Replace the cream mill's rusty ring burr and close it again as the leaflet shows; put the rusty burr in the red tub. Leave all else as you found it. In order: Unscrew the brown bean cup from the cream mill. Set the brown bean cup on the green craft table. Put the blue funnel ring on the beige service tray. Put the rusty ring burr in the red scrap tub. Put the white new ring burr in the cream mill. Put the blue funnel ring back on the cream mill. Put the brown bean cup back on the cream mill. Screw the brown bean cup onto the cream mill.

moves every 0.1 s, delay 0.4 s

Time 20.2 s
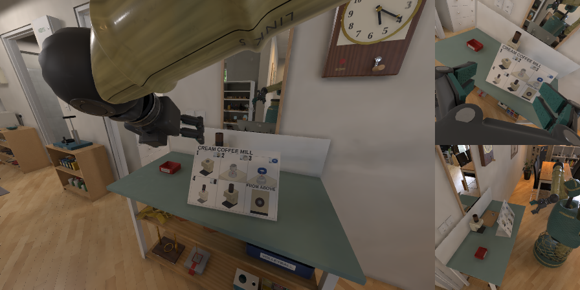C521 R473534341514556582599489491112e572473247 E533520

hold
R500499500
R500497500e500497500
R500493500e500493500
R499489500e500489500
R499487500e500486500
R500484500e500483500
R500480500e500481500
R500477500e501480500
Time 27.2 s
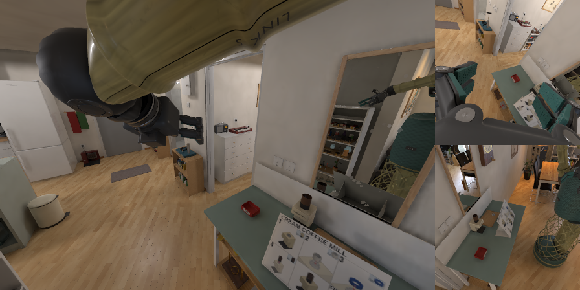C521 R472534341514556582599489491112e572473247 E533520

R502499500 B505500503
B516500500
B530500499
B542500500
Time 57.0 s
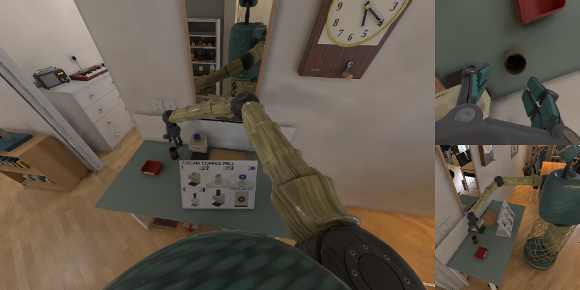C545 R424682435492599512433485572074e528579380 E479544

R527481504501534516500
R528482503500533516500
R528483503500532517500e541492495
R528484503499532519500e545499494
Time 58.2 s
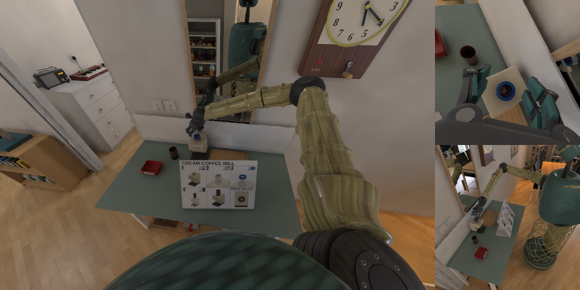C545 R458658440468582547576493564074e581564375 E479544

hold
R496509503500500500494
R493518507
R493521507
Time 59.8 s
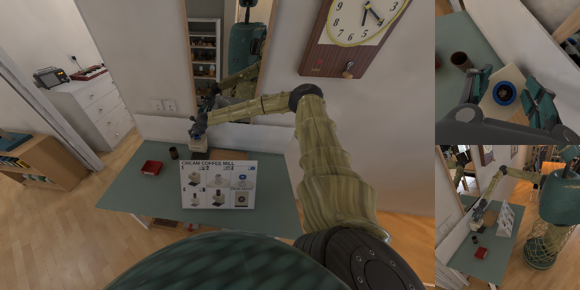C545 R459667443467580550583500555054e582571376 E479544

R500487500
R500487499
R500491499
R499496500
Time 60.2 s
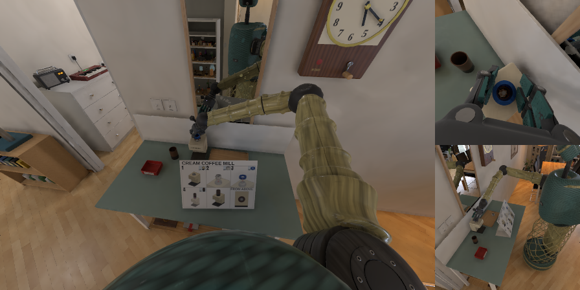C545 R459667443467580550583500555046e582571376 E479544

hold
hold
R500499499
hold
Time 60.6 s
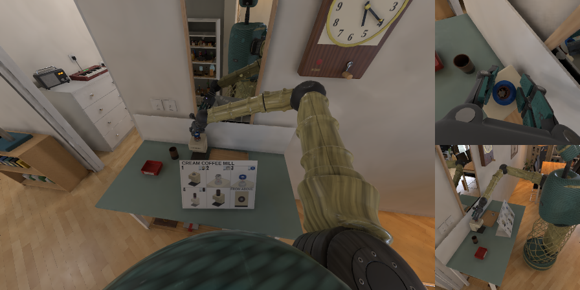C545 R459662443467580550583500555046e582568376 E479544

hold
R518500498500498500500
R536501496500496500500
R547506494500495500500e544504485
R548514493500494500500
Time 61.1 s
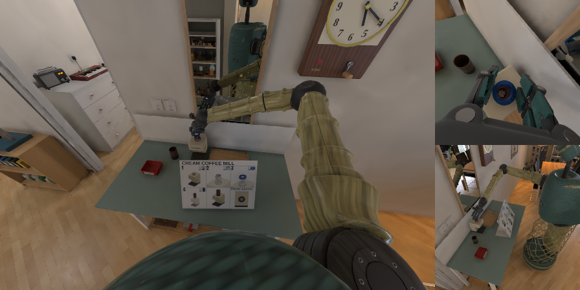C545 R459662443467580550583500555046e582568376 E479544

R543525493500494500500
R537532494500494500500
R530539494500494500500
R525544495500494500500
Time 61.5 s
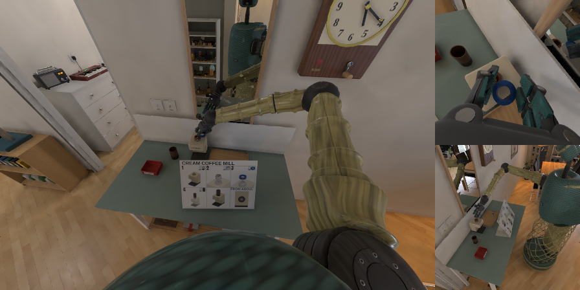C545 R472663441464580549581500559046e594568372 E479544

R521547495500495499500
R518548496500495500500e504522499
R515546496500495500500
R514544496500496500500
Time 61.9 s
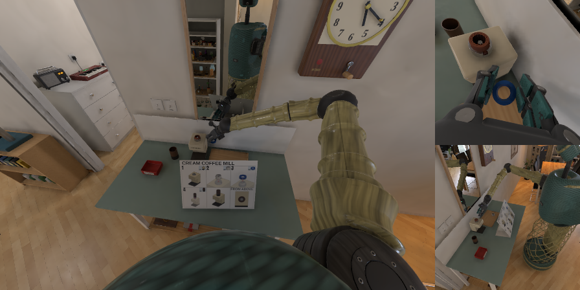C545 R489677439460580545575500566046e608574366 E479544

R509537497
R504531499
R500522499
R500514499
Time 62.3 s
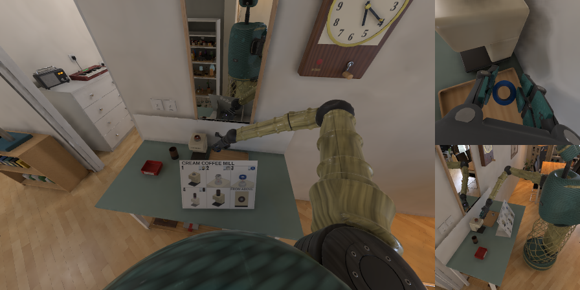C545 R498700437456580541569500573046e609585366 E479544

R500506499
hold
hold
R500500500
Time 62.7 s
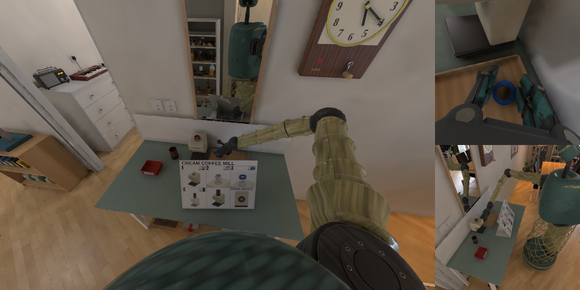C545 R499712436456580541568500573046e607591366 E479544

hold
hold
hold
R499500500500500500516
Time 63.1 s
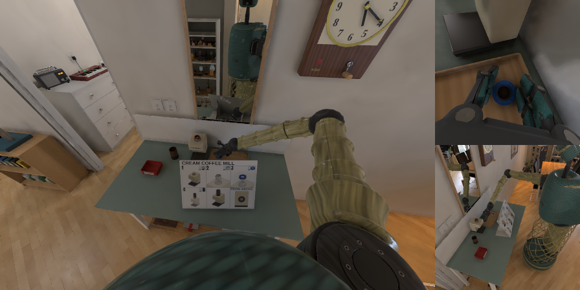C545 R499713436456580541568500573046e607592366 E479544

hold
hold
hold
R500492499
R501475497
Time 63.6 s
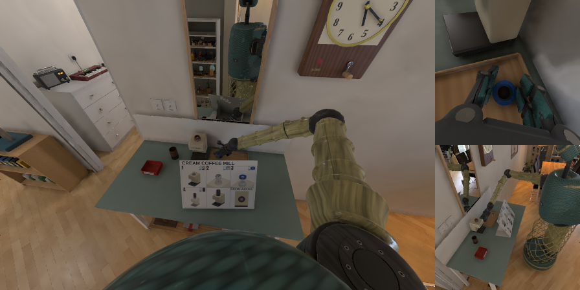C545 R499713436456580541568500573049e607592366 E479544

R499459497500502500500
R492450499500505500500
R485447500500508500500
R481447501500510500500
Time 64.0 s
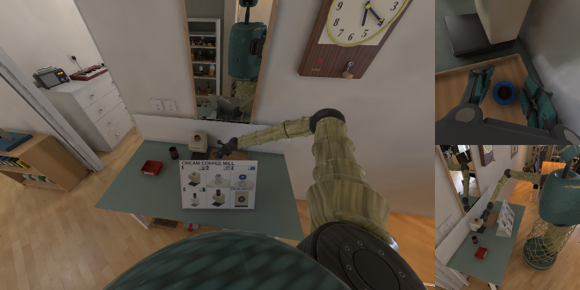C545 R500708436456580541568500573062e609589365 E479544

R477449502500510500500
R470453503500510500500
R463459504500511500500e476490512
R457465505500511500500e468491515
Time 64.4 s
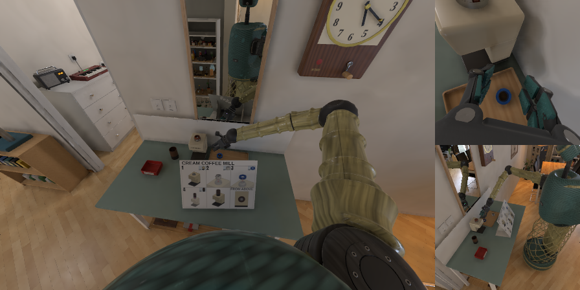C545 R496689436459579545574500567062e611581364 E479544

R454470505501511500500e460489517
R454474504501510500500e456492517
R459479504501509500500
R470486503501506500500
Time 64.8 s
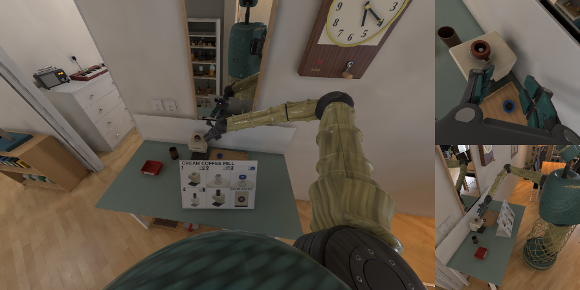C545 R482670438467579551584500554062e605575367 E479544

R481492501500504500500
R492496501
hold
hold
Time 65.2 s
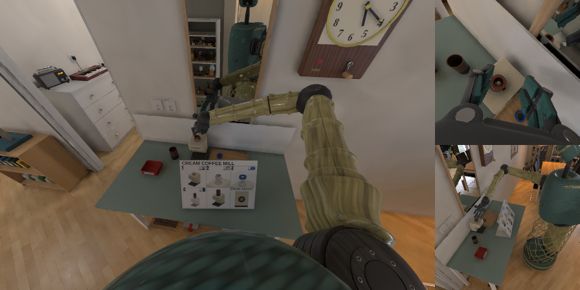C545 R464660440474579556591500542062e588571374 E479544

hold
R498509504
R496517508
R497520507
R498517504
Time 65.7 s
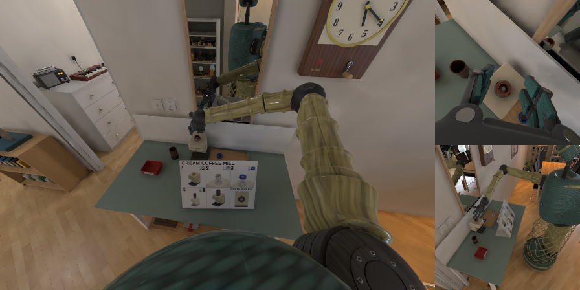C545 R461659440476579556592500539062e583570376 E479544

R499512501
R499507500501500500500
R499504499
R500502499
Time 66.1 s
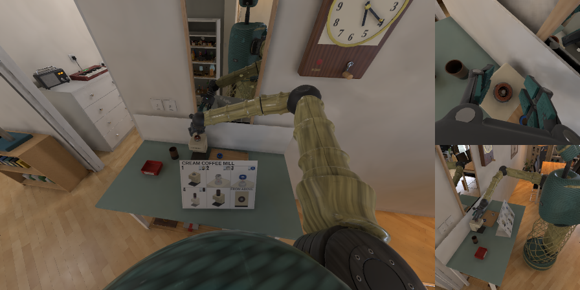C545 R460665442476579556592500539062e581573376 E479544

hold
R500500500500500500466
hold
hold
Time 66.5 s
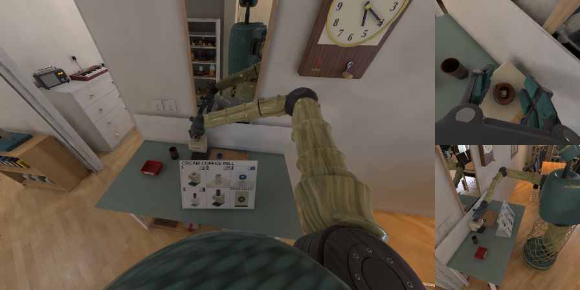C545 R460669443476579557592500540062e579575377 E479544

hold
R500498499
R500489499
R499480499
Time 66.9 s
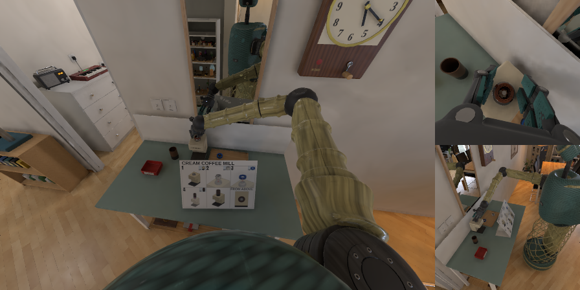C545 R460669443476579557592500540041e579575377 E479544

R499479499
R499484499
R500492500
R500497500
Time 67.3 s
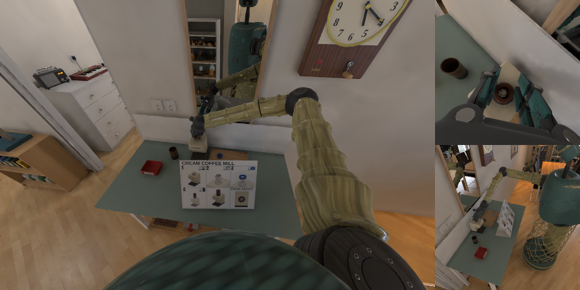C545 R460667443476579557592500540037e580574377 E479544

hold
hold
hold
R482501492500503500500
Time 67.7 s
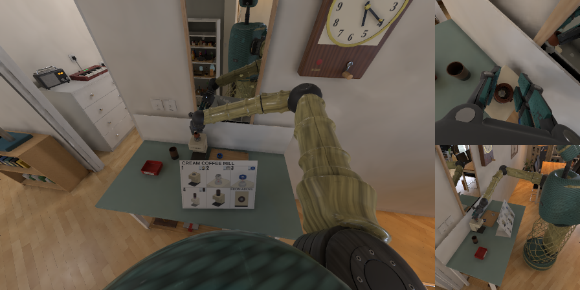C545 R460661443476579557592500540037e581571376 E479544

R464503485500506500500e467506508
R453505481500508499500
R451507480500509499500
R451508479501509500500
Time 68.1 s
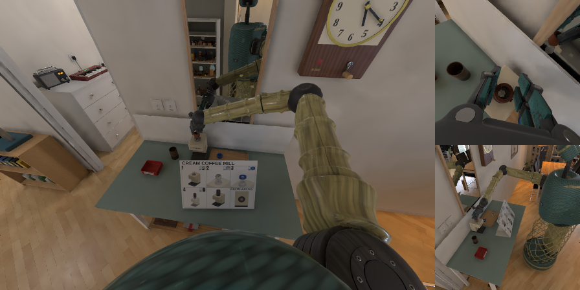C545 R459660443476579557592500539037e581571376 E479544

R452511479501509500500
R453514479500510500500
R454516479500510500500
R456520479500509500500
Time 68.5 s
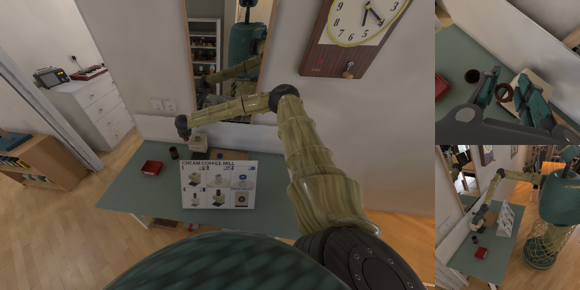C545 R440663434483579559596500528037e563573380 E479544

R457523479501509500500
R459526479501509500500e450527491
R460529479501508500500e450528488
R461530480500508501500
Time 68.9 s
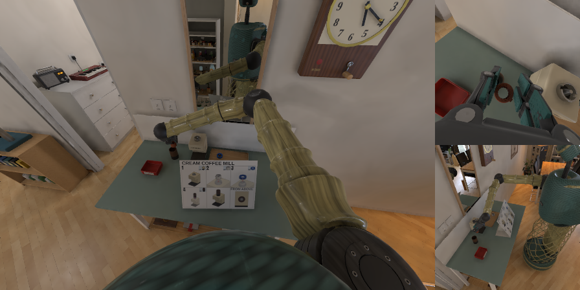C545 R417671424493579561599500512037e533580380 E479544

R462528480500508501500
R463528480501505500500
R466524483501503500500
R474518488
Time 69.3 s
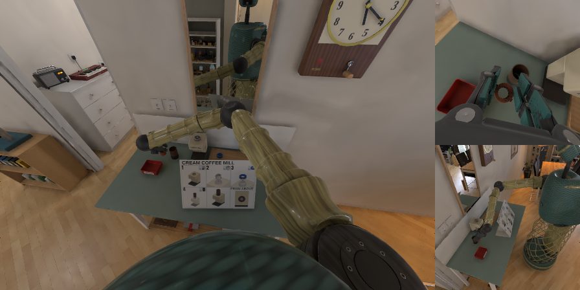C545 R402682416500579562600500500037e515589376 E479544

R483511492
R492505496
hold
hold
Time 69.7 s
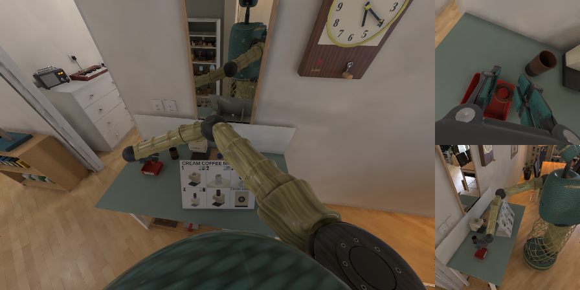C545 R386694409505579561600499492037e496600369 E479544

hold
R493510498
R487521496
R490527496
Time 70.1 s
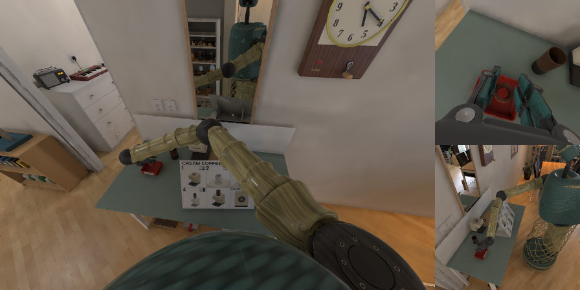C545 R383696407505579561600500492037e490602366 E479544

R497525499
R500519500
R501513500
R500506499
